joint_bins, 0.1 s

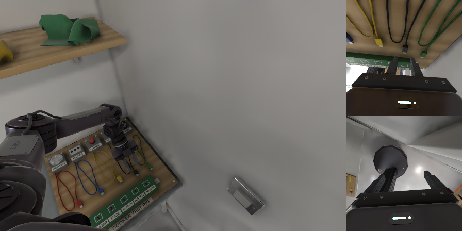R joints -60 4 2 137 -14 -76 16, 166 -217 105, 0 0 -100, 0 -100 0, 110. L joints 51 53 -80 57 -74 20 -29, 406 358 62, -23 -44 -87, 89 -46 0, 34. Torso joints 944. Base. Head 23 46. Camera 128 33 795, 64 27 -72, 39 -92 0

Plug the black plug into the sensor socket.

128 128 128 128 128 128 128 255 127 125 127 124 129 129 126 78 128 128 128 128 128 128
